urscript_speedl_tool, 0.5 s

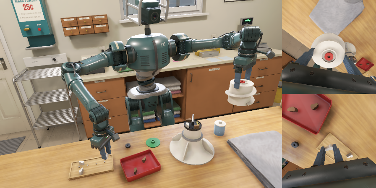R -200 588 634, -1 100 1, -44 0 -90, 25. L 433 338 771, 1 100 0, -76 1 -65, 93. Base. Camera 1508, -3 43 90, 100 7 0

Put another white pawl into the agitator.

speedl(in_tool([0.139, -0.116, -0.141, 0.00, 0.00, -0.16]), a=5) # right
rq_move(203) # right
speedl(in_tool([0.000, 0.000, 0.000, 0.00, 0.00, 0.00]), a=5) # left
rq_move(59) # left
set_base([0.000, 0.000, 0.000])
